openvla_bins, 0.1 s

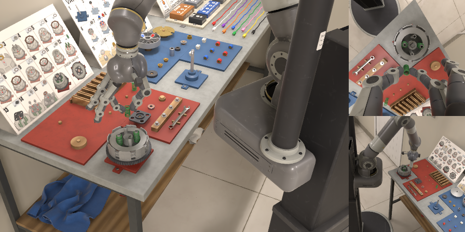R -140 -30 1201, -7 80 60, -93 16 -33, 10, tips 0 -19 175, 30 95 176, 0 15 177, -30 104 173. Base. Camera 862, 1 -79 -61

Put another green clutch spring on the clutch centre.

130 137 114 128 128 128 0 128 128 128 128 128 128 128 128 128 128 128 128 128 128 128
